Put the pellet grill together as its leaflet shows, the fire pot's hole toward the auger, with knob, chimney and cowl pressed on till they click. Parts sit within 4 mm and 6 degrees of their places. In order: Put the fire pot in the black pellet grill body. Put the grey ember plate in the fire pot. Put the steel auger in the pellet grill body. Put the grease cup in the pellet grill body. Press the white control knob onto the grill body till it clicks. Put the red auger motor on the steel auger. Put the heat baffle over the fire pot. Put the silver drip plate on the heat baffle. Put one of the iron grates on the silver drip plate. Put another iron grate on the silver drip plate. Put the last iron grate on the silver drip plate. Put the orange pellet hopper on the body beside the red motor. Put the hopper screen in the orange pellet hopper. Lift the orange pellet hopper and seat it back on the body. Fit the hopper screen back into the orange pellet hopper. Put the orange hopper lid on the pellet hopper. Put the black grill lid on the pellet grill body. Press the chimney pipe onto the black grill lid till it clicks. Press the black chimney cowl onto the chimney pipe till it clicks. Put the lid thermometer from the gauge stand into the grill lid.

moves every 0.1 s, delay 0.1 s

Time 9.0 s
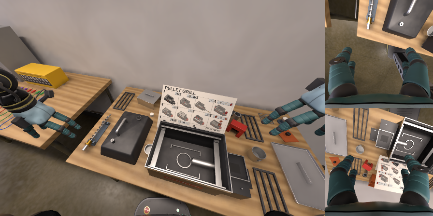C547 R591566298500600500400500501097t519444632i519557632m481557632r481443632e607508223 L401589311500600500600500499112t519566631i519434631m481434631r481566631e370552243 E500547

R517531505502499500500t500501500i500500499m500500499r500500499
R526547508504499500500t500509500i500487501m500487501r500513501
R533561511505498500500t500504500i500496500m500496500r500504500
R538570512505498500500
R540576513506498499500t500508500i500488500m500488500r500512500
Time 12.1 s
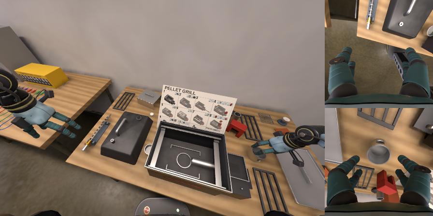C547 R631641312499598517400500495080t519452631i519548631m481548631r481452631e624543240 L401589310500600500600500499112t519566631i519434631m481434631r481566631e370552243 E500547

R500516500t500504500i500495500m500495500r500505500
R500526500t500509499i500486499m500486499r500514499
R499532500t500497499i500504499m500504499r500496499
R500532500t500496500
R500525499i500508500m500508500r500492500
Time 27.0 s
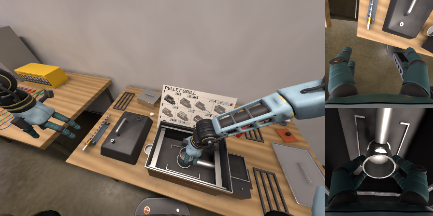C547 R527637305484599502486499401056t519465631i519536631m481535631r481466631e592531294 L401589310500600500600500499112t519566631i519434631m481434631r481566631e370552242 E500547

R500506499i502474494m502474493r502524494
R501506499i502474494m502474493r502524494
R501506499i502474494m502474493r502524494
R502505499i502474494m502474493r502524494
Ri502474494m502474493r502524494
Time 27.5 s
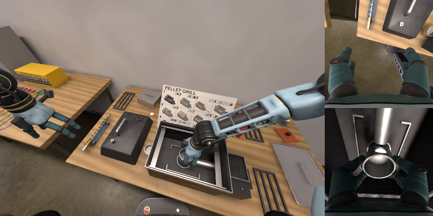C547 R527640305484599502485499401056t519465631i519536631m481535631r481466631e591533294 L401589310500600500600500499112t519566631i519434631m481434631r481566631e370552242 E500547

Ri502474494m502474493r502524494
Ri502474494m502474493r502524494
Ri502474494m502474493r502524494
Ri502474494m502474493r502524494
Ri502474494m502474493r502524494
Ri502474494m502474493r502524494
Ri502474494m502474493r502524494
Ri502474494m502474493r502524494
R501498499i502474494m502474493r502524494
R501495499i502474494m502474493r502524494
R501493498i502474494m502474493r502524494
R500491498i502474494m502474493r502524494
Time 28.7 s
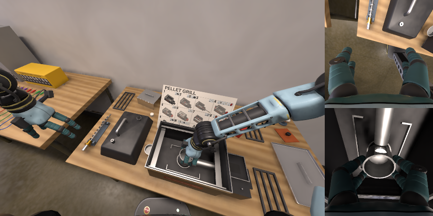C547 R528640305484599502485499401056t519465631i519536631m481535631r481466631e592532294 L401589310500600500600500499112t519566631i519434631m481434631r481566631e370552242 E500547

R500491499i502474494m502474493r502524494
Ri502474494m502474493r502524494
Ri502474494m502474493r502524494
R501498499i502474494m502474493r502524494
Ri502474494m502474493r502524494
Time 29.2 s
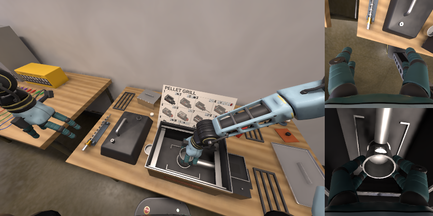C547 R528638305484599502485499401056t519465631i519536631m481535631r481466631e592531294 L401589310500600500600500499112t519566631i519434631m481434631r481566631e370552242 E500547

Ri502474494m502474493r502524494
Ri502474494m502474493r502524494
Ri502474494m502474493r502524494
Ri502474494m502474493r502524494
Ri502474494m502474493r502524494
Ri502474494m502474493r502524494
Ri502474494m502474493r502524494
R500500499501499500500i502474494m502474493r502524494
R499502499i502474494m502474493r502524494
R499504499i502474494m502474493r502524494
R500505499i502474494m502474493r502524494
R501506499i502474494m502474493r502524494
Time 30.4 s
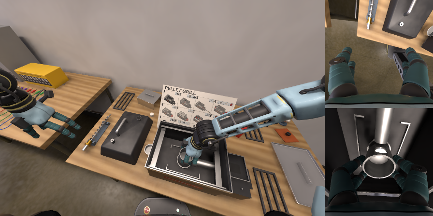C547 R527638305484599502486500401056t519465631i519536631m481535631r481466631e591532294 L401589310500600500600500499112t519566631i519434631m481434631r481566631e370552242 E500547

R502505499i502474494m502474493r502524494
Ri502474494m502474493r502524494
Ri502474494m502474493r502524494
R501500499i502474494m502474493r502524494
Ri502474494m502474493r502524494
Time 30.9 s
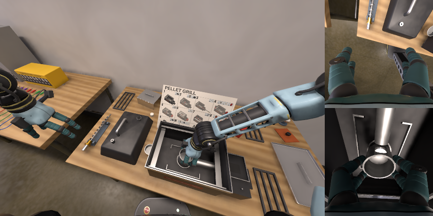C547 R527640305484599502486500401056t519465631i519536631m481535631r481466631e591533294 L401589310500600500600500499112t519566631i519434631m481434631r481566631e370552242 E500547

Ri502474494m502474493r502524494
Ri502474494m502474493r502524494
Ri502474494m502474493r502524494
Ri502474494m502474493r502524494
Ri502474494m502474493r502524494
Ri502474494m502474493r502524494
R501500499i502474494m502474493r502524494 L501500499
R501501499i502474494m502474493r502524494 L501501499
R501502499i502474494m502474493r502524494e501505500 L501502499e500503501
R501503499i502474494m502474493r502524494e500506500 L501503499e500505501
R501503499i502474494m502474493r502524494e501507499 L501503499
R500504498i502474494m502474493r502524494e500506500 L501504499
R500504499i502474494m502474493r502524494e500506500 L501505499
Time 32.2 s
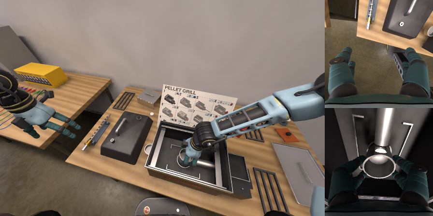C547 R528640305484599502486500401056t519465631i519536631m481535631r481466631e591533294 L401589310500600500600500499112t519566631i519434631m481434631r481566631e370552242 E500547

R500505499i502474494m502474493r502524494e500507500 L501505498
R501506499i502474494m502474493r502524494e499507500 L501506498
R501506499i502474494m502474493r502524494e499507500 L501506499
R501506499i502474494m502474493r502524494e499507500 L501506499
R501506499i502474494m502474493r502524494e499508500 L500506499
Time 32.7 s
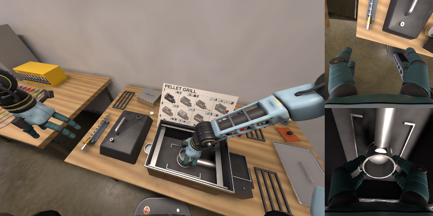C547 R527640305484599502486500401056t519465631i519536631m481535631r481466631e591533295 L401589310500600500600500499112t519566631i519434631m481434631r481566631e370552242 E500547

R501506499i502474494m502474493r502524494e500508500 L500506499
R501506499i502474494m502474493r502524494e500508500 L500506499
R501506499i502474494m502474493r502524494e499507500 L501506499
R501506499i502474494m502474493r502524494e500507500 L501506499
R501505499i502474494m502474493r502524494e499506500 L501505499
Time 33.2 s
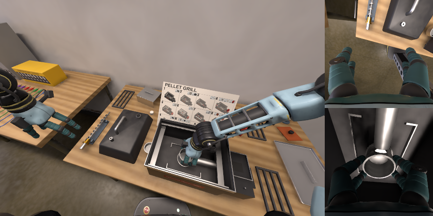C547 R528640305484599502486500401056t519465631i519536631m481535631r481466631e591533294 L401589310500600500600500499112t519566631i519434631m481434631r481566631e370553242 E500547

R501504499i502474494m502474493r502524494e499505500 L501504499
R501503499i502474494m502474493r502524494e499505500 L501503499
R501502499i502474494m502474493r502524494e499504500 L501503498
R500502499i502474494m502474493r502524494e498503501
Ri502474494m502474493r502524494e498503501
